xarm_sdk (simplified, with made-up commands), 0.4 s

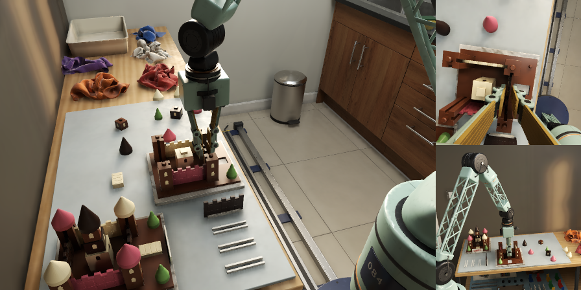R 465 -429 862, 0 0 -100, -100 0 0, 16. Base. Camera 646 322 1454, -23 -77 -60, -96 28 0
arm.set_servo_cartesian([465.0, -429.1, 862.2, 179.9, 0.0, -90.3])
arm.set_gripper_position(79)
base.move(0.0, 0.0, 0.0)

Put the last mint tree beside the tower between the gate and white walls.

arm.set_servo_cartesian([465.1, -429.2, 871.3, 179.9, -0.1, -90.3])
arm.set_gripper_position(84)
base.move(0.1, -0.2, 0.0)
